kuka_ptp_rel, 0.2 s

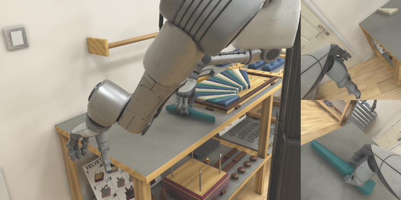R joints -22 33 -23 129 42 -64 -39, 303 -218 850, 0 0 -100, 42 91 0, 30, tips 15 26 134, 24 72 135, 7 73 135, -12 73 131. L joints 30 88 -79 118 9 -18 70, 481 399 973, 0 0 -100, -91 42 0, 104, tips 9 10 133, 25 -112 135, 6 -113 135, -11 -113 131. Torso joints 911. Base. Camera 150 985 1403, 25 -89 -38, -97 -24 -7

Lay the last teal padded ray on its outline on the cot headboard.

R: PTP_REL {A1 -0.94, A2 1.68, A3 1.81, A4 4.25, A5 0.73, A6 -1.74, A7 2.78}
R: GRIP(15.5)
